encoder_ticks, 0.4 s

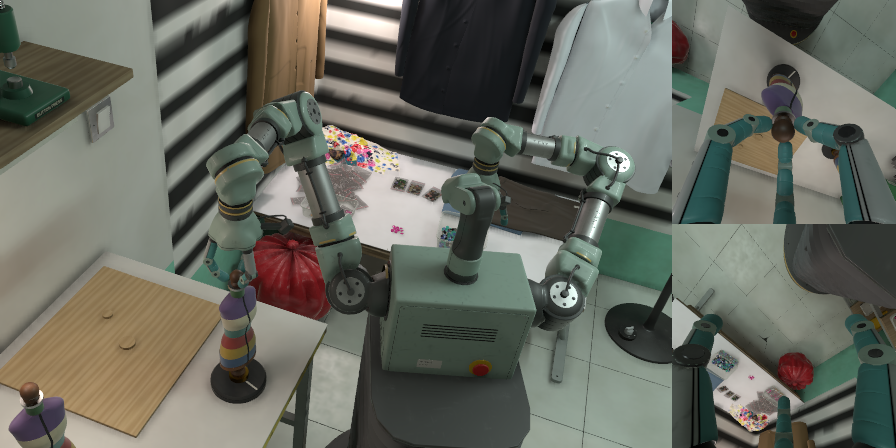R joints 116 29 -86 114 -101 117 138, 380 -95 169, 0 0 -100, 0 100 0, 142, tips 0 -82 147, 71 41 147, -71 41 147. L joints 145 20 26 113 -111 -114 -90, -48 438 315, 0 0 -100, -78 -63 0, 28, tips 0 22 146, 20 -12 146, -19 -9 146. Torso joints 172. Base. Camera -988 294 1191, 79 -3 -62, 3 -100 8
3373,2381,1067,3350,896,3380,3617,142,0,-82,147,71,41,147,-71,41,147,3695,2279,2343,3337,779,748,1028,28,0,22,146,20,-12,146,-19,-9,146,172,0,0,2048

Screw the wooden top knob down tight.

3374,2381,1067,3350,896,3380,3617,142,0,-82,147,71,41,147,-71,41,147,3692,2283,2339,3335,785,740,1065,36,0,25,146,23,-14,146,-23,-13,146,172,0,0,2048
